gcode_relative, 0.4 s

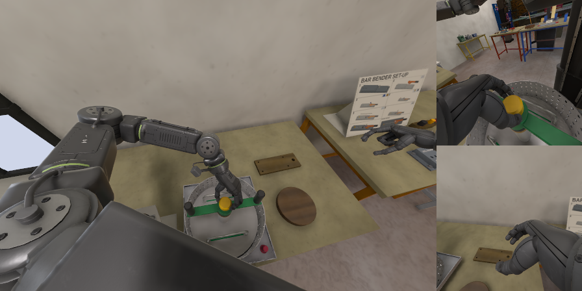R 573 -330 357, -24 59 -77, 93 38 0, 45, tips 12 11 105, 20 68 105, 5 68 105, -8 34 55, -18 33 50. L 272 58 233, -43 3 -90, 8 100 -1, 36, tips 13 -15 104, 20 -63 105, 5 -64 105, -9 -36 47, -18 -35 43. Base. Head 21 52. Camera 125 26 724, 58 22 -78, 36 -93 0

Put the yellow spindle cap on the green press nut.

T1 G91 G1 X0.0 Y0.0 Z0.0 A0.0 B0.0 C0.0 S44.1
T2 G91 G1 X-0.3 Y0.7 Z-0.4 A0.0 B0.0 C0.0 S43.3
T2 M100 (thumb) -0.1 11.7 1.2
T2 M100 (index) 0.2 -8.3 1.0
T2 M100 (middle) 0.0 -8.4 1.1
